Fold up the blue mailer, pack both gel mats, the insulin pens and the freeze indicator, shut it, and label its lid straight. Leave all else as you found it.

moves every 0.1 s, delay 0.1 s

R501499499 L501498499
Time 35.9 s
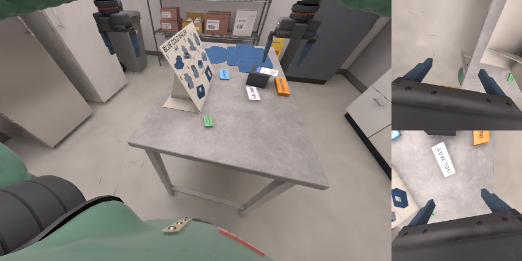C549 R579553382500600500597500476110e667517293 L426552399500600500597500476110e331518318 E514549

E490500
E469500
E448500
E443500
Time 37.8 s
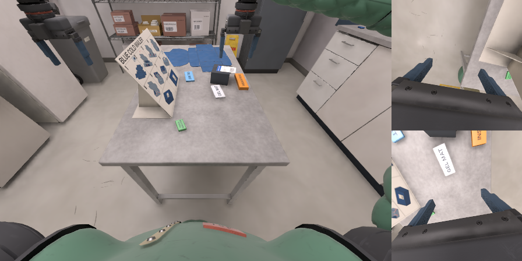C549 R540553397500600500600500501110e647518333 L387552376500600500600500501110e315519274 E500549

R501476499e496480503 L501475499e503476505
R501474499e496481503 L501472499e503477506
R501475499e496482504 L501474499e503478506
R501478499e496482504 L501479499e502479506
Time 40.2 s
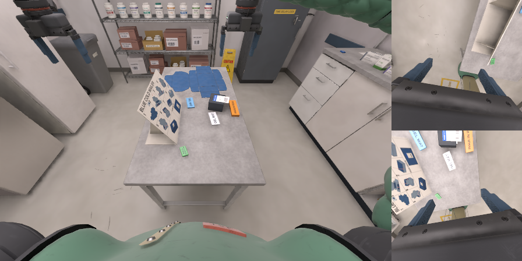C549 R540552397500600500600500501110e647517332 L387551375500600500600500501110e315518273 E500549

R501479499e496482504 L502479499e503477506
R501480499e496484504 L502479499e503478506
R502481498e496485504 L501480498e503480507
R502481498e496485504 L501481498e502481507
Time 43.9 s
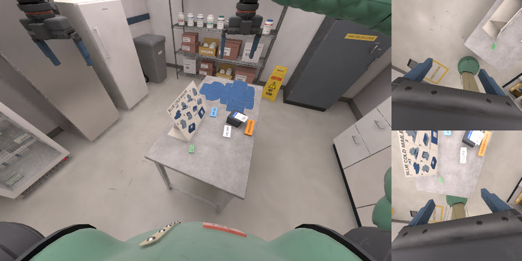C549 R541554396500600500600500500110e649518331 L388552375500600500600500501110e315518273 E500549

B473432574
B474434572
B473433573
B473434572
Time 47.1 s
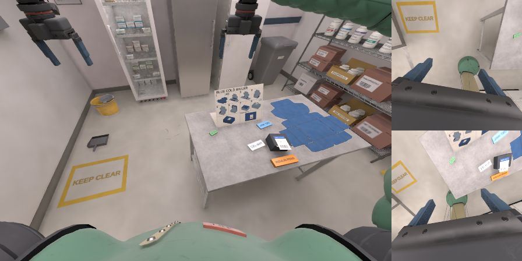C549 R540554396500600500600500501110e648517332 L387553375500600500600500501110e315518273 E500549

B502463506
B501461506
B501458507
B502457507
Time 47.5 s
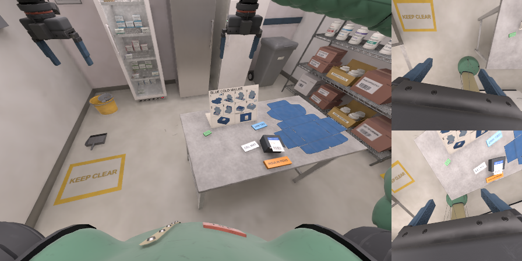C549 R540554396500600500600500501110e648518331 L387553375500600500600500501110e315518273 E500549

B502454507
B502451508
B502449509
B502447509
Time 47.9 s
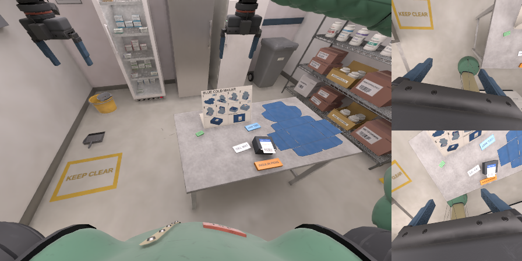C549 R540554396500600500600500501110e648517332 L387553375500600500600500501110e315518273 E500549

B502445509
B502443509
B503442509
B503440510
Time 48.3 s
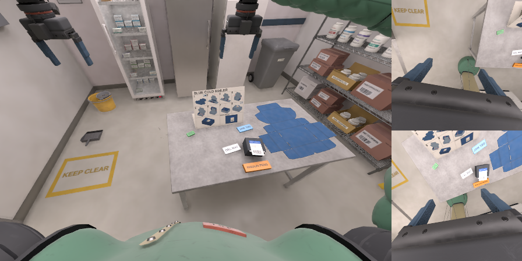C549 R540554396500600500600500501110e648518331 L387552375500600500600500501110e315518273 E500549

B502439510
B502436510
B503435511
B503435511
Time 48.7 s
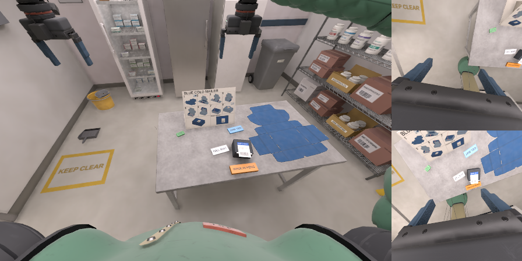C549 R540554396500600500600500501110e651517332 L387553375500600500600500501110e318518272 E500549

B503434510
B503434510
B503432511
B503432512
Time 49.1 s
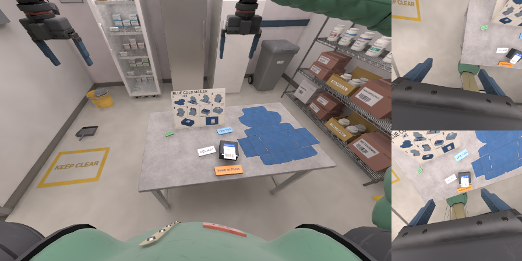C549 R540554396500600500600500501110e647517332 L387552375500600500600500501110e314518273 E500549

L502498498 B503433512
B503433511
B503431511
B503431511
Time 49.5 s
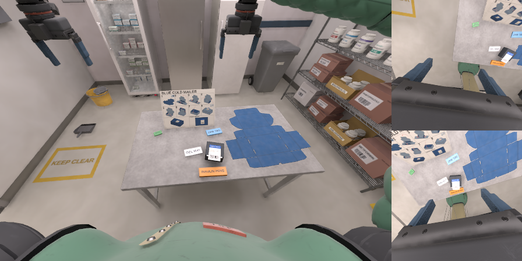C549 R540554396500600500600500500110e651517332 L387552375500600500600500501110e318518272 E500549

B502433511
B503431511
B503433511
B503434510
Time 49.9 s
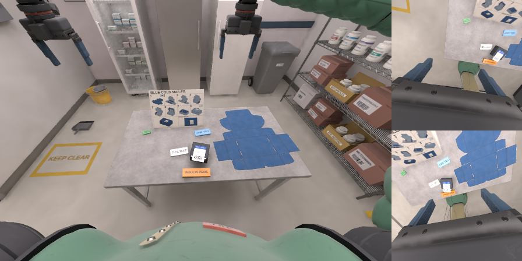C549 R540554396500600500600500501110e648517332 L387553375500600500600500501110e315518273 E500549

B503433511
B503436511
B502437510
B502438510
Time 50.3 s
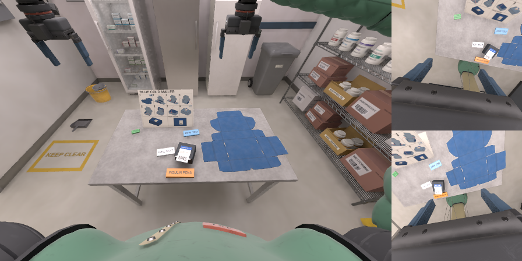C549 R540554396500600500600500501110e647517332 L387553375500600500600500501110e314518272 E500549

B503439510
B503441510
B502442510
B502444509
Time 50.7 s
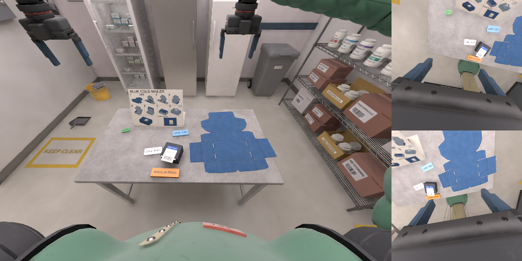C549 R540554396500600500600500501110e647517332 L387552375500600500600500501110e314518273 E500549

B502445508
B502448509
B502449509
B502451508
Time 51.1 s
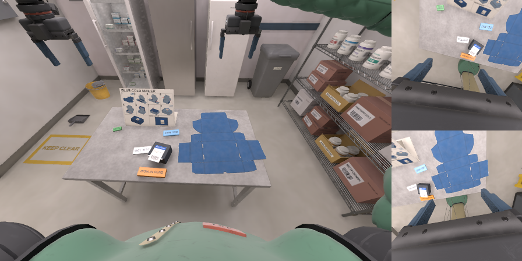C549 R539554396500600500600500501110e647517332 L387552375500600500600500501110e314518272 E500549

B502454507
B502456507
B502459507
B501461506
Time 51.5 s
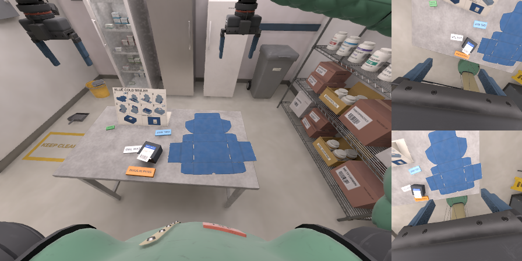C549 R539554396500600500600500501110e647517332 L386552375500600500600500501110e314519272 E500549

B501464506
B501466506
B501470505
B501472504
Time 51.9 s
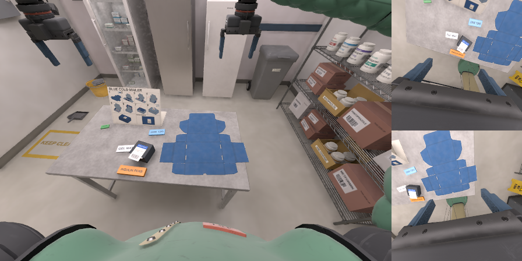C549 R539554396500600500600500501110e647517332 L386552375500600500600500501110e314519272 E500549

B501475504
B501479504
B501482503
B501484502
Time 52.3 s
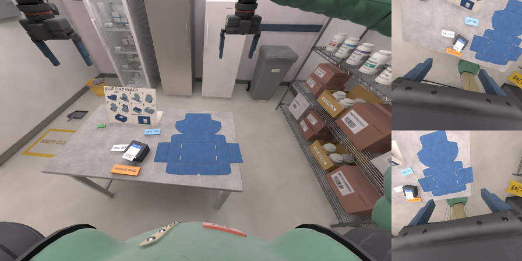C549 R539554396500600500600500501110e647517332 L386552375500600500600500501110e314519272 E500549

B500487502
B500491502
B500494501
hold
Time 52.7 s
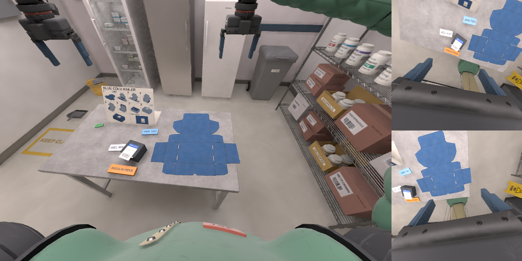C549 R539554396500600500600500501110e647517332 L386552375500600500600500501110e314519272 E500549

hold
hold
R501525494500500500460 L513523499500500500460
R502552490500500501460 L528546498500500500460
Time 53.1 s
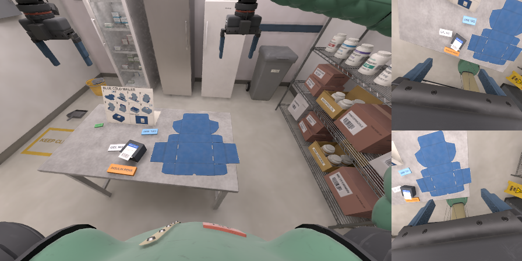C549 R539554396500600500600500501110e647517332 L387553375500600500600500501110e314519272 E500549

R504562489500500502460e507530502 L534555499500500499460e506504521
R503562489500500502476e506527502 L534555499500500499460e507503522
R501559488500501502500e504528503 L531554498500501499478e508505524
R500560487e503530503 L530555497501501498500e509507526
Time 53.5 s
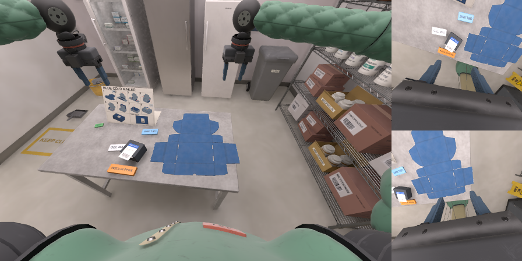C549 R540579392499600500600501500060e652529331 L399576375501600499600499501064e316521279 E500549

R499559487501500502500e502530503 L529554497501500498500e511508529
R500559488e502531502 L529554498500500498500e513508533
R501561488500500502500e501532502 L531555498500500498500e516507536
R501560489500500502500e500531502 L531554499501500498500e517508536
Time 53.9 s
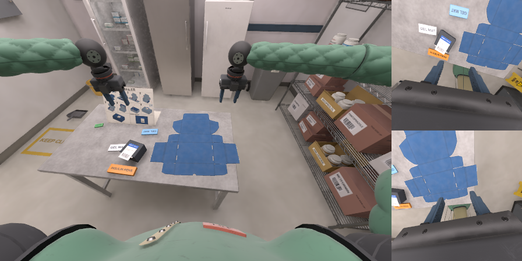C549 R539606387496600500600504500060e655541331 L412601375503600500600497500060e319525289 E500549

R501559489500500502500e499531503 L531554499e519510538
R501560489500500502500e498531503 L531554499500501498500e521513540
R501560489e497531502 L530554498e522517540
R501559488501501502500e496531502 L530554498501500498500e524519540
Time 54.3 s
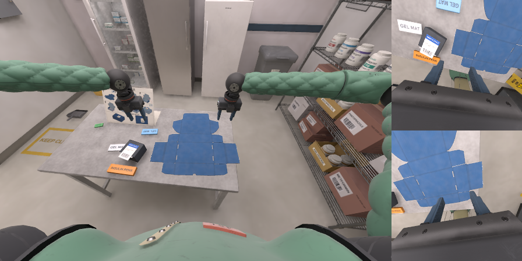C549 R539633383494600500600506500060e655554330 L425626375505600499600495499060e326528303 E500549

R500559488e495531502 L530554498e526522540
R500559488500500502500e494532502 L529554499500500499500e528525540
R500560488500500502500e493533502 L530554499500500498500e529527539
R501560489e492533502 L530554499e531530538
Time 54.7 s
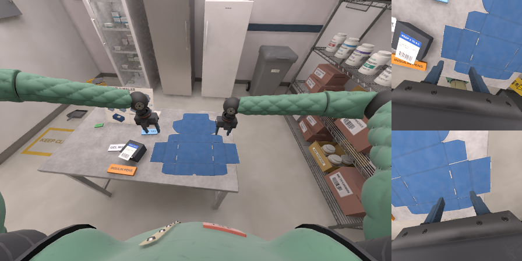C549 R539661378491600500600509499060e654567330 L438651374507600499600493499060e336537319 E500549

R501560489500500501500e490533502 L530555498501501498500e533533535
R500556489e489530503 L530555499e533536533
R500542492 L530555498e535538531
R500522497 L527551499e533538526
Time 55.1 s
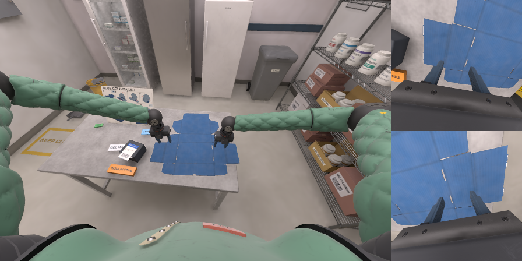C549 R539688374490599499599510499060e651580330 L451676374510600499600490498060e349551333 E500549

R500507499 L516537499e518537512
L506522498e505532501
L499508498e499520497
Le500509499
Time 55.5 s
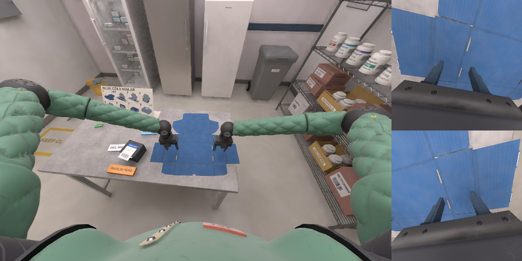C549 R539694373490599500599510499060e649583329 L459693374510600500600490498060e356565338 E500549

L499499499
hold
hold
hold
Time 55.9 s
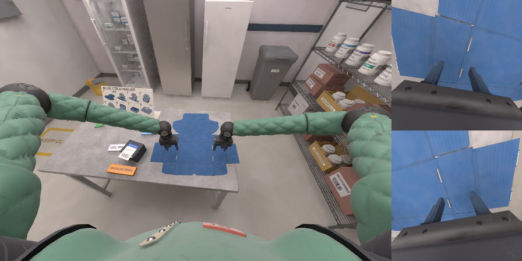C549 R539694373490599500599510499060e650583330 L459694374510600500599490498060e356567338 E500549

hold
hold
R499498498 L499497498
R500497498
